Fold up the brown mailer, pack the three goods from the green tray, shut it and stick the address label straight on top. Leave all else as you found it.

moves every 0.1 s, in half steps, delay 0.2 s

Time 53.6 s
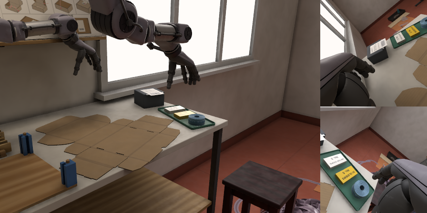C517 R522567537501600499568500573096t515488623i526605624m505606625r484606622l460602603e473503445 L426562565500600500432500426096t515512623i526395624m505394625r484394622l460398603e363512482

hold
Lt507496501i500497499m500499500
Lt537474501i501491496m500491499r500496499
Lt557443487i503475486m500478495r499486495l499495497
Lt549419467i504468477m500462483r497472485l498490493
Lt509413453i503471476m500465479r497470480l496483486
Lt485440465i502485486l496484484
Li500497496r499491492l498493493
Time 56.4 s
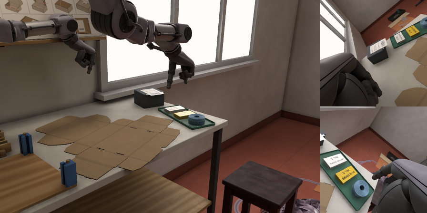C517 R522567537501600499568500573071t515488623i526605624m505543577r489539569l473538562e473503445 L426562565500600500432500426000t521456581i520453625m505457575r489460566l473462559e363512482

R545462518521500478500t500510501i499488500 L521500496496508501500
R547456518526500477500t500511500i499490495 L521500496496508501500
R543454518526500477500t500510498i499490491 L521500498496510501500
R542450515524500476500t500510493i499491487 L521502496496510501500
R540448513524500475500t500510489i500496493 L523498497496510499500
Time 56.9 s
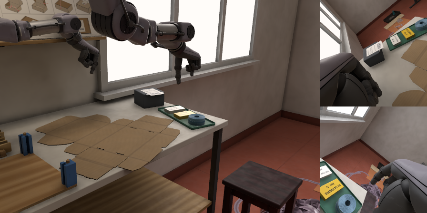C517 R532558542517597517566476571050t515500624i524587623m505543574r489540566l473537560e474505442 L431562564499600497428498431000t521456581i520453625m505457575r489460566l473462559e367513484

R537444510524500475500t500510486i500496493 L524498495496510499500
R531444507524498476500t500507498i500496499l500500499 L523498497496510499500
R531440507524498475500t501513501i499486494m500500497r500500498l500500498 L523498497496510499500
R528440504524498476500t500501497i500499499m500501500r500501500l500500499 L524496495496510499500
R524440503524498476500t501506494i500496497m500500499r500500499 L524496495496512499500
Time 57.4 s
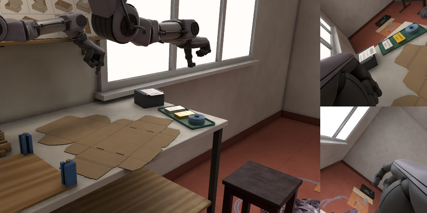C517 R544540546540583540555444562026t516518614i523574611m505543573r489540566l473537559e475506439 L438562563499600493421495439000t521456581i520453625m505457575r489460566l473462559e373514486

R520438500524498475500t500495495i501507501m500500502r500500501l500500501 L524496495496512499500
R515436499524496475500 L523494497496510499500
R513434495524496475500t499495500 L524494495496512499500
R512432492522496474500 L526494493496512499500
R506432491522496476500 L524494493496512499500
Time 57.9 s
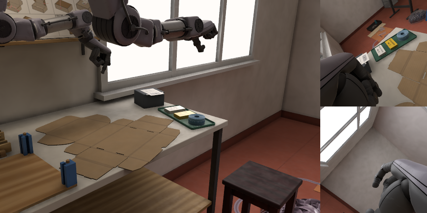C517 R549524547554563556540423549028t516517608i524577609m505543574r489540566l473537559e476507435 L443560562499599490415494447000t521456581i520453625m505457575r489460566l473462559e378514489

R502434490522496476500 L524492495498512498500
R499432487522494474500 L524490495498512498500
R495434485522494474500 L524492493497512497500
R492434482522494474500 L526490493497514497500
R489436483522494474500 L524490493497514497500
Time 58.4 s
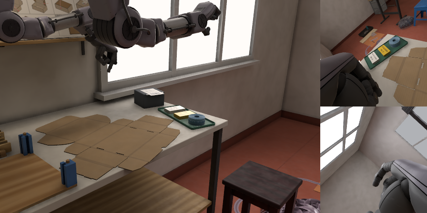C517 R550502544564533570515406531030t515516609i524577610m505544574r489540566l473537559e477508432 L451558560500599487409494459000t521456581i520453625m505457575r489460566l473462559e384513491

R488452481519490480500 L526490493498514498500
R490478479509484488500 L526490493498514498500
R492496480501478494500 L524488493499514496500
R495500478499478496500 L524486495499514496500
R497502477497478497500 L524488493497512497500
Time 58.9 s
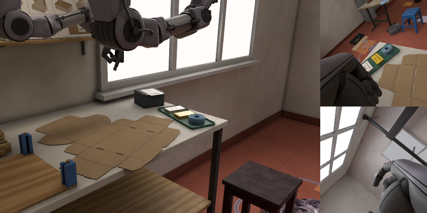C517 R547491540560514579498402519030t515516609i524577610m505544574r489540566l473537559e479509426 L457556558500599486405496470000t521456581i520453625m505457575r489460566l473462559e389512494

R499504475494480501500 L526488491497514497500
R502504472491482502500 L526486491499514496500
R505504468489484504500 L524484493499514496500
R507504467489486504500 L524484493499514496500
R510502465489488506500 L522484493499514496500
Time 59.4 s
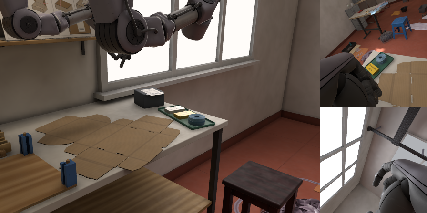C517 R546492533544518588493403524030t515516609i524577610m505544574r489540566l473537559e481511418 L464552556502599484401499483000t521456581i520453625m505457575r489460566l473462559e395511496

R512498464486490507500 L523484491499516494500
R515496460486494509500 L524484491499516494500
R517492459486496509500 L524484493499514496500
R520488457486498509500 L524482491499514494500
R520482455487502512500 L523482491501516494500
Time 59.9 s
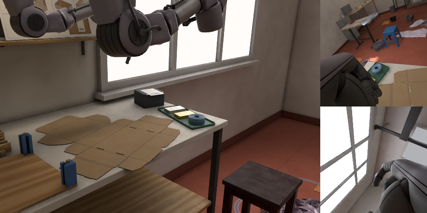C517 R549493523533532589496407535030t515516609i524577610m505544574r489540566l473537559e484511410 L471547554504598483400504498000t521456581i520453625m505457575r489460566l473462559e400509499

R518478453489506512500 L522482493501516494500
R506488464486502509500 L523480491499516494500
R483510482480490506500 L523480491499516494500
R469526493477484503500 L523480491501516494500
R467530491475484503500 L523480491501516494500
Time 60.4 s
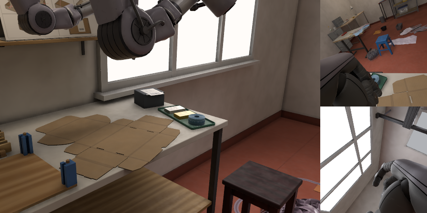C517 R552490511528549583504414550030t515516609i524577610m505544574r489540566l473537559e486510403 L478542551508598482402510514000t521456581i520453625m505457575r489460566l473462559e405507501

R467532484473484502500 L523478491501516494500
R469532483473484502500 L520480492499516494500
R472532479472486504500 L521478490500516492500
R473532476472488506500 L521478490502516492500
R473532472470488506500 L521478490502516492500
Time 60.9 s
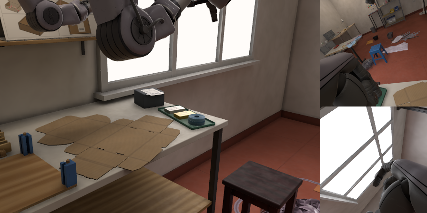C517 R543499507516567572497427568030t515516609i524577610m505544574r489540566l473537559e486510400 L484536549510598482405515528000t521456581i520453625m505457575r489460566l473462559e410505503

R476532470470488506500 L521476490502516492500
R479530467470490506500 L521476490502516492500
R480532461468492505500 L521476490502516492500
R480530459468492505500 L519476490502516492500
R481528457469494503500 L517476489502516492500
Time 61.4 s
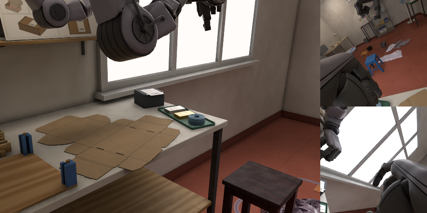C517 R536509498506585552493449586030t515516609i524577610m505544574r489540566l473537559e487510397 L490530546515597482412521543000t521456581i520453625m505457575r489460566l473462559e415502505

R484526453469496503500 L519476490502516492500
R484524451468496505500 L519476490502518490500
R487522448466498505500 L519474490502518490500
R487520446466500505500 L517474489502516490500
R491514459474500505500 L512482492501512494500
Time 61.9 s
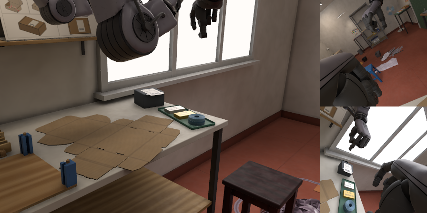C517 R531516484501597525490476597030t515516609i524577610m505544574r489540566l473537559e487509394 L495523543520596482422527557000t521456581i520453625m505457575r489460566l473462559e420499507

R498506481 L505492495
hold
L500500500
hold
hold
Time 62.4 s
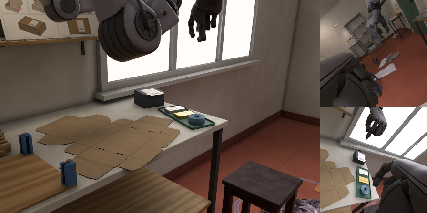C517 R530519476499599510491490599030t515516609i524577610m505544574r489540566l473537559e488509393 L497520541522596481427529562000t521456581i520453625m505457575r489460566l473462559e422498508

hold
B503496504
B509489511
R502498500 B515481518
B521475524
B527468531
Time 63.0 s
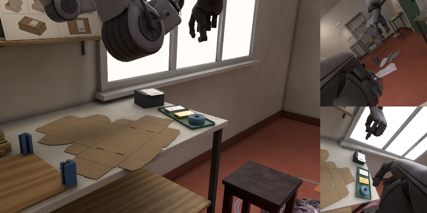C517 R534519480499599510488490599030t515516609i524577610m505544574r489540566l473537559e495509395 L499520544523596482425529560000t521456581i520453625m505457575r489460566l473462559e425498508

B531463536
B535458541
B539455544
B542451548
B543450549
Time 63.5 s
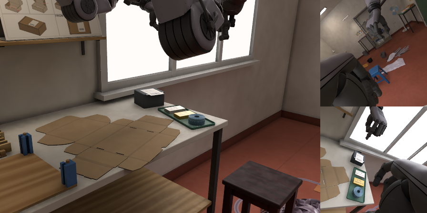C517 R551519494497599510475490596030t515516609i524577610m505544574r489540566l473537559e527509407 L509520553525596484418529550000t521456581i520453625m505457575r489460566l473462559e442498508

B544449550
B545448552
B544450550
B542452547
B540454545
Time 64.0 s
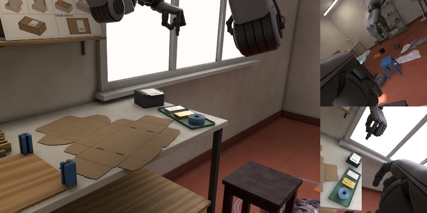C517 R575519520496599509457490590030t515516609i524577610m505544574r489540566l473537559e568509430 L522520570528596490411530533000t521456581i520453625m505457575r489460566l473462559e465498513

B535458541
B531463536
B526469531
B522474526
B516480519
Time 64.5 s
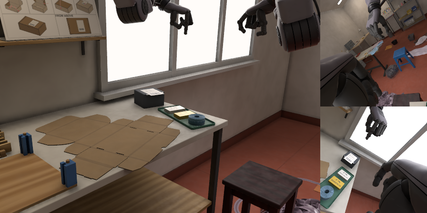C517 R590519544494599508444490582030t515516609i524577610m505544574r489540566l473537559e596509453 L530520586529596494406529519000t521456581i520453625m505457575r489460566l473462559e481498520

B510488512
B504495505
B501498504
B499497508
B498494515
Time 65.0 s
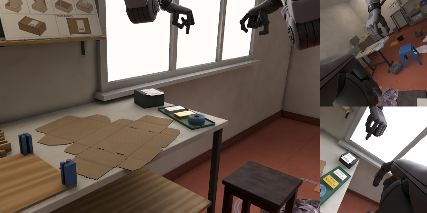C517 R594519553493599508440490579030t515516609i524577610m505544574r489540566l473537559e603509460 L532520591529596495405529514000t521456581i520453625m505457575r489460566l473462559e486498522

B498490522
B498487528
B498484534
B498482540
B498480545
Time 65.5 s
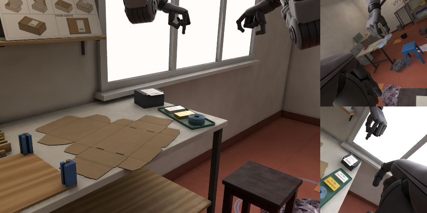C517 R591519557493599508434490574030t515516609i524577610m505544574r489540566l473537559e607509466 L526520590529596498405529507000t521456581i520453625m505457575r489460566l473462559e485498517

B497478550
B497475555
B496473561
B496471565
B496470569
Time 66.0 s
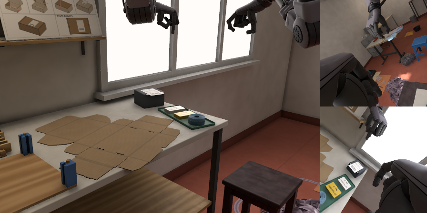C517 R582519566492599506421490560030t515516609i524577610m505544574r489540566l473537559e616509481 L512520586529596503405529488000t521456581i520453625m505457575r489460566l473462559e486498507

B497468573
B497467575
B496465578
B496465580
B496464582
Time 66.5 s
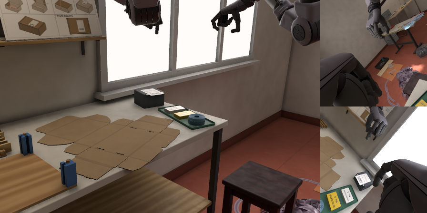C517 R567519576491599504407490536030t515516609i524577610m505544574r489540566l473537559e623509504 L494520576527596511412529463000t521456581i520453625m505457575r489460566l473462559e491498492

B496463583
B496462585
B496463583
B496463584
B496464582
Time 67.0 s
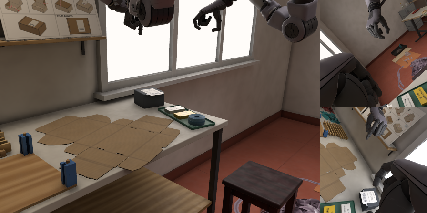C517 R547519581490599500401490505030t515516609i524577610m505544574r489540566l473537559e623509531 L478520559522596519428529437000t521456581i520453625m505457575r489460566l473462559e501498478

B496464582
B497465579
B497466577
B496467574
B496468573
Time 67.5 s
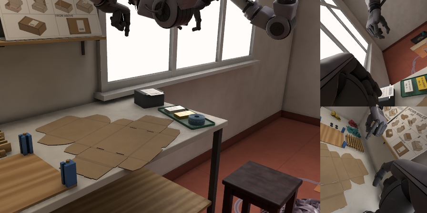C517 R526519581490599497404490475030t515516609i524577610m505544574r489540566l473537559e614509555 L468520538515596525451529418000t521456581i520453625m505457575r489460566l473462559e514498468

B496471566
B497472563
B497474559
B497477554
B497479549
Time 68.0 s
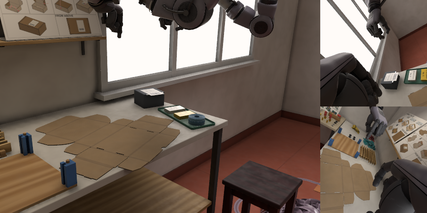C517 R510519575491599495414490450030t515516609i524577610m505544574r489540566l473537559e602509573 L465520519508596528474529408000t521456581i520453625m505457575r489460566l473462559e528498464

B497481543
B497483537
B498486531
B498489526
B499492519
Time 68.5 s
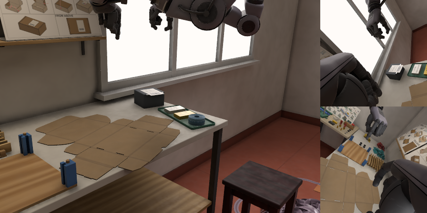C517 R501519569492599493423490437030t515516609i524577610m505544574r489540566l473537559e592509582 L465520506503596529490529405000t521456581i520453625m505457575r489460566l473462559e536498462

B499494513
B499497507
hold
hold
hold
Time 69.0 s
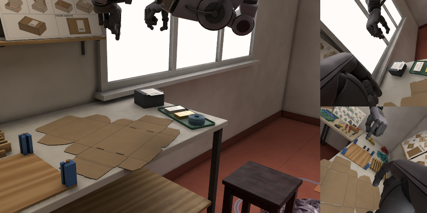C517 R498519567493599493427490432030t515516609i524577610m505544574r489540566l473537559e590509585 L466520502502596529495529404000t521456581i520453625m505457575r489460566l473462559e539498462

hold
hold
R500502500 L500502500
R500510500e500510500 L500510500e500510500
R500520500e500520500 L500520500e500520500
R500528500e500528500 L500528500e500530500
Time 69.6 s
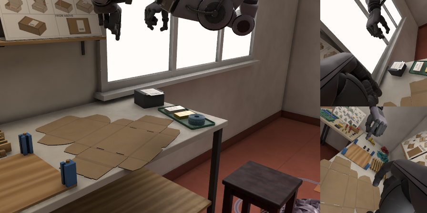C517 R498520567492599493427490432030t515516609i524577610m505544574r489540566l473537559e590509585 L466521502502596529495529405000t521456581i520453625m505457575r489460566l473462559e539498462

R500534500e500536500 L500534500e500536500
R500542500e500540498 L500542500e500540500
R500550500e503542497 L500550500e502542498
R500550500e503542497 L500550500e502542498
R500542500e500540498 L500542500e500542500
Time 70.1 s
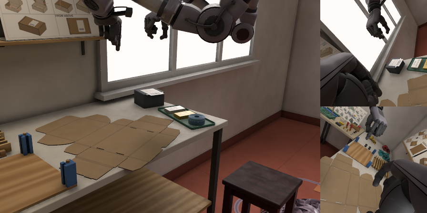C517 R498531567492599493427490432030t515516609i524577610m505544574r489540566l473537559e590519584 L466532502502596529495529405000t521456581i520453625m505457575r489460566l473462559e539508462

R500538500e500540500 L500538500e500540500
R500540500e500540500 L500540500e500540500
R502542500e502540500 L500542500e500540500
R500540500e500540502 L500540500e500540500
R500538500e500540500 L500538500e500540500
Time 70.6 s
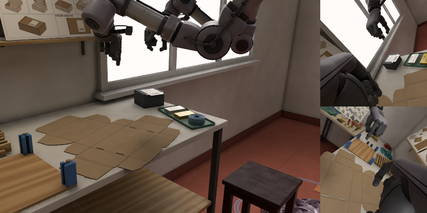C517 R498542567492599493427490432030t515516609i524577610m505544574r489540566l473537559e590531584 L466544502502596529495529404000t521456581i520453625m505457575r489460566l473462559e539519462

R500538500e500540500 L500538500e500540500
R500542500e500542500 L500542500e500542500
R500540500e500542500 L500540500e500542500
R500540500e500540500 L500540500e500540500
R500540500e500540500 L500538500e500540500
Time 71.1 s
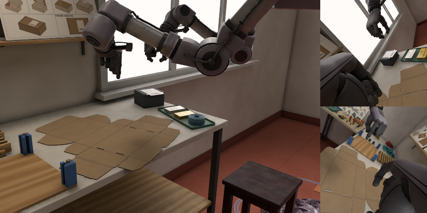C517 R498555567492599493427490432030t515516609i524577610m505544574r489540566l473537559e590542584 L466556502502596529495529405000t521456581i520453625m505457575r489460566l473462559e539531462

R500540500e500540500 L500540500e500540500
R500542500e500540500 L500542500e500540500
R500540500e500540500 L500540500e500540500
R500538500e500540502 L500538500e500540500
R500540500e500540500 L500540500e500540500
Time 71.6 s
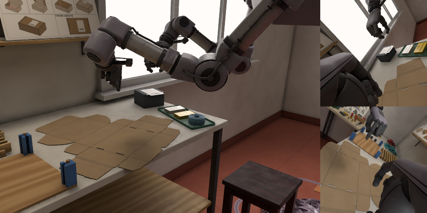C517 R498566567493599493427490432030t515516609i524577610m505544574r489540566l473537559e590553584 L466567502502596529495529404000t521456581i520453625m505457575r489460566l473462559e539542462

R500538500e500540500 L500538500e500540500
R500540500e500540500 L500542500e500540500
R500540500e500540500 L500542500e500540500
R500542500e500540500 L500540500e500540500
R500538500e500540502 L500536500e500540500
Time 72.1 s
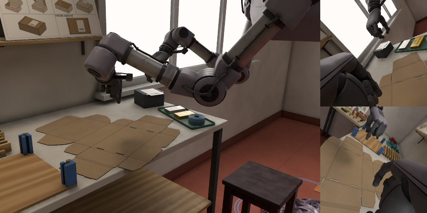C517 R498576567492599493427490432030t515516609i524577610m505544574r489540566l473537559e590564584 L466577502502596529495529405000t521456581i520453625m505457575r489460566l473462559e539553462

R500532500e497540503 L500532500e500540502
R500522500e495534505 L500524500e498534502
R500514500e497520503 L500514500e498520502
hold
hold
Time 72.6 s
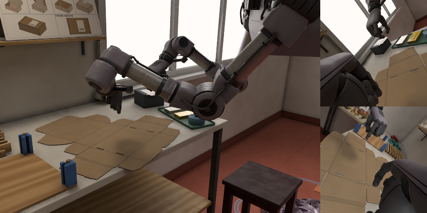C517 R498583567493599493427490433030t515516609i524577610m505544574r489540566l473537559e590573585 L466585502502596529495529404000t521456581i520453625m505457575r489460566l473462559e538562462

hold
hold
R494520509500488500500 L476526515504486501500
R490538516500476500500 L450550532506472501500
R489544522500472500500 L440556540508466502500
R489544522500470500500 L438554540508466502500
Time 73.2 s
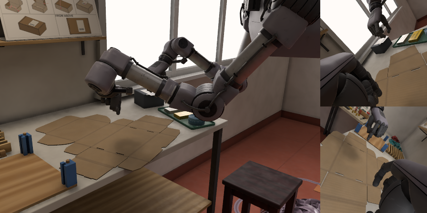C517 R497587568493599492431490428030t515516609i524577610m505544574r489540566l473537559e589572588 L462588504500595531502531405000t521456581i520453625m505457575r489460566l473462559e538562463

R490546518500470502500 L441558536508466502500
R490544518500474502500 L443556535507468504500
R495540513500484500500 L462546524503478503500
R499536506 L481538512
R502534500 L489532504
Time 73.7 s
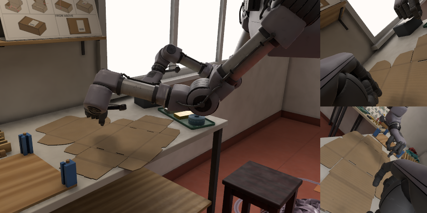C517 R494600574495599491453489412030t515516609i524577610m505544574r489540566l473537559e584570591 L446604515490593536530537412000t521456581i520453625m505457575r489460566l473462559e534558466

R504532501 L491530502
R502520502 L493518503
hold
hold
hold
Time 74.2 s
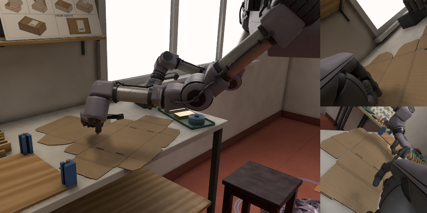C517 R495606574495599490453489412030t515516609i524577610m505544574r489540566l473537559e584571589 L444610515488593535530537412000t521456581i520453625m505457575r489460566l473462559e531555466

L500502500
L500506500
L500512500
L500514500
L500514500
L500512500i500502499
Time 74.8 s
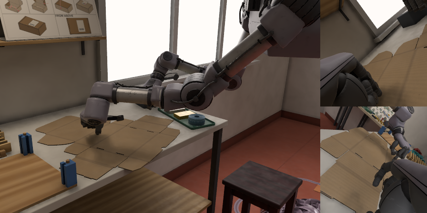C517 R495606574495599491453489412030t515516609i524577610m505544574r489540566l473537559e584571589 L444612515488593535530537412000t521456581i520453625m505457575r489460566l473462559e530555466

L500518498
L500524498i500502499
L501528494i500500501
R500500498
Li500499501
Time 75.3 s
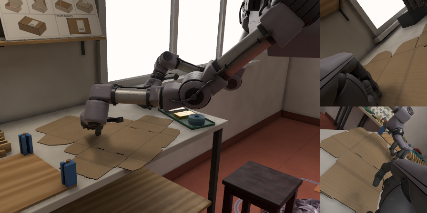C517 R495606574495599491453489412030t515516609i524577610m505544574r489540566l473537559e585571589 L443612516489592537530538413000t521456581i520456623m505457575r489460566l473462559e529554465

L503528495i500497501
hold
Li500496501
L511528494i500497501
L518530494i500498501
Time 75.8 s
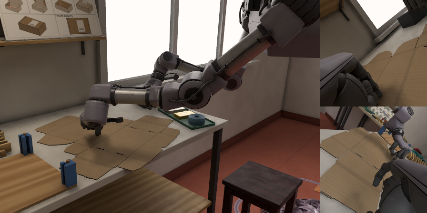C517 R495606574495599491453489412030t515516609i524577610m505544574r489540566l473537559e585571589 L443613516489592537530539413000t521456581i520455624m505457575r489460566l473462559e529554465

L517530496i500498501
L516530500
hold
hold
L516532500
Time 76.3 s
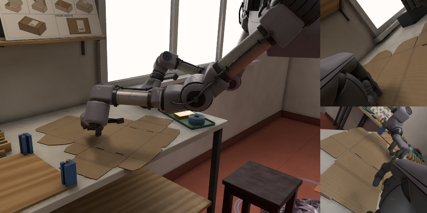C517 R494606574495599491453489412030t515516609i524577610m505544574r489540566l473537559e584571589 L444613515487592537530539413000t521456581i521451625m505457575r489460566l473462559e531556465

L515534497
L515536495i500501500
L515536497496500499500
Li500503499
hold
Li500504499
Li500504498
hold
R504516501 L515536497i500504499
